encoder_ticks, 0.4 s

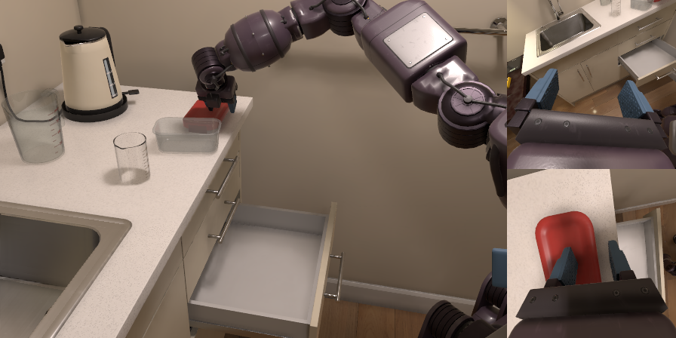R joints 82 120 -89 80 -92 80 119, 416 -825 955, -40 -39 -83, -70 71 1, 50. L joints 69 56 -4 142 -105 65 -3, 549 89 1153, 44 -85 -29, -86 -31 -41, 94. Torso joints 121. Camera 1017 302 1536, -45 -72 -53, -85 53 0
2985,3410,1035,2959,1002,2954,3406,50,2835,2688,1999,3664,853,2783,2016,94,121

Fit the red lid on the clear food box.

2984,3409,1034,2960,1003,2951,3408,50,2834,2688,1999,3664,853,2783,2016,94,121
